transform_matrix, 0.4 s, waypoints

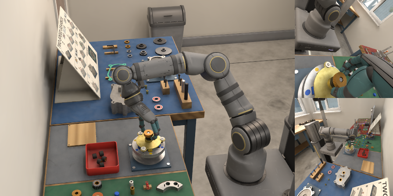R 395 -64 108, -1 0 -100, -59 80 0, 38, tips 13 14 104, 20 65 106, 5 65 105. Base. Camera 547 993 979, -12 -82 -56, -99 15 -1
matrix: -0.805 -0.594 -0.005 0.395 -0.594 0.805 0.002 -0.064 0.003 0.005 -1.000 0.108; gripper: 0.038; thumb: 0.013 0.014 0.104; index: 0.020 0.065 0.106; middle: 0.005 0.065 0.105
base: 0.000 0.000 0.000

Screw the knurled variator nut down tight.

matrix: -0.845 -0.535 -0.005 0.396 -0.535 0.845 0.002 -0.064 0.003 0.005 -1.000 0.109; gripper: 0.027; thumb: 0.013 0.019 0.105; index: 0.020 0.059 0.106; middle: 0.005 0.060 0.105
